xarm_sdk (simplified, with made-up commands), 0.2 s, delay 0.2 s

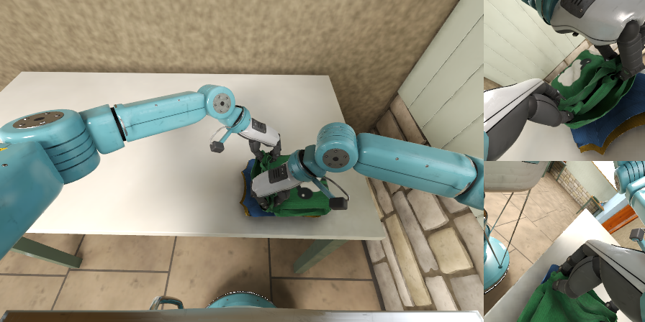R 363 -59 870, 0 0 -100, -1 100 0, 3, tips 15 28 124, 21 46 124, 4 47 125. L 499 -61 870, 0 -7 -100, -3 100 -7, 2, tips 17 -44 124, 21 -64 125, 4 -58 126. Base. Head 0 54. Camera 138 0 1362, 58 0 -81, 0 -100 0
right.set_servo_cartesian([363.2, -58.9, 870.4, -179.9, 0.0, -179.4])
right.set_gripper_position(30)
right.move_thumb(15.0, 27.9, 124.3)
right.move_index(21.1, 45.6, 124.0)
right.move_middle(3.8, 47.0, 125.2)
left.set_servo_cartesian([499.1, -60.7, 870.2, -176.0, 0.2, -178.4])
left.set_gripper_position(20)
left.move_thumb(16.8, -43.8, 124.3)
left.move_index(21.2, -63.9, 124.6)
left.move_middle(4.4, -58.3, 126.4)
base.move(0.0, 0.0, 0.0)
head.move(0.1, 54.5)

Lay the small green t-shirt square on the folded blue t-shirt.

right.set_servo_cartesian([363.3, -57.4, 869.5, -179.9, 0.0, -179.4])
right.set_gripper_position(0)
right.move_thumb(19.7, 65.4, 108.3)
right.move_index(18.0, 25.9, 112.5)
right.move_middle(5.1, 35.5, 118.6)
left.set_servo_cartesian([499.1, -59.7, 869.2, -176.0, 0.2, -178.4])
left.set_gripper_position(0)
left.move_thumb(19.7, -76.6, 105.8)
left.move_index(20.2, -43.7, 116.7)
left.move_middle(4.9, -42.6, 118.7)
base.move(0.0, 0.2, 0.0)
